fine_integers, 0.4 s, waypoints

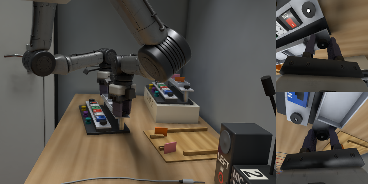R 271 42 80, 0 0 -100, 87 50 0, 35. L 287 369 82, 0 -1 -100, 62 78 0, 34. Camera -14 -864 362, 35 91 -21, 94 -34 6
27066,4218,8033,15713,27129,-28,3470,28737,36888,8198,10309,29614,-92,3415

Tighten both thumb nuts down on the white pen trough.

27066,4206,8092,12369,28830,-60,0,28806,36919,8211,6648,30726,-77,179
